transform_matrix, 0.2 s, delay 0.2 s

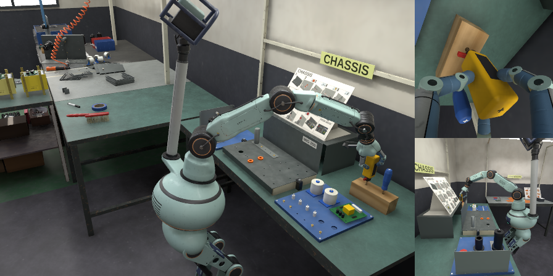R 641 -337 174, 45 2 -89, 89 10 45, 39, tips 0 -23 145, 26 15 145, -25 14 145. Base. Camera -599 -1187 961, 40 80 -45, 90 -44 0
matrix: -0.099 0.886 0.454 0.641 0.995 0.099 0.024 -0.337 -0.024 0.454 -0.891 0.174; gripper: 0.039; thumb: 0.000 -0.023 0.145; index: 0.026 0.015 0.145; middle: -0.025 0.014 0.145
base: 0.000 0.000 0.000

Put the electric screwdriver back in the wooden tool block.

matrix: -0.099 0.886 0.454 0.641 0.995 0.098 0.026 -0.336 -0.021 0.454 -0.891 0.173; gripper: 0.047; thumb: 0.000 -0.029 0.146; index: 0.030 0.018 0.145; middle: -0.029 0.017 0.146
